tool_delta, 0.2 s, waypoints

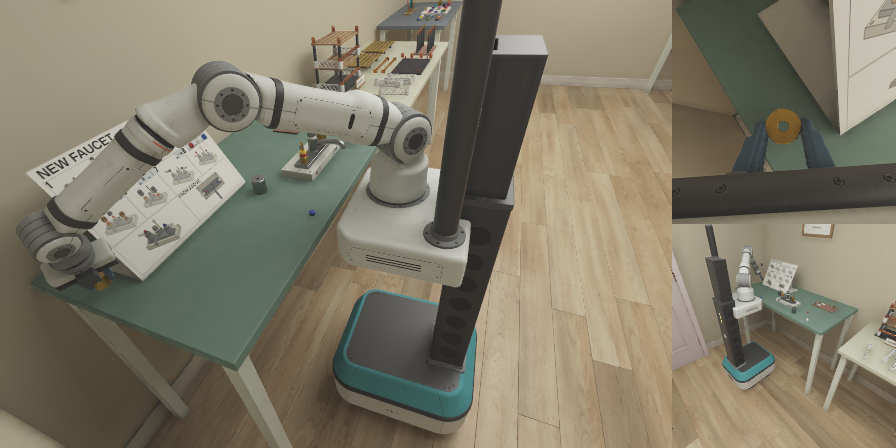R -571 540 503, -30 88 36, 77 0 64, 33. Base. Camera 1457, -5 64 76, 100 8 0

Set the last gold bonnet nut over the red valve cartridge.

R481580444518484460494 B500500500
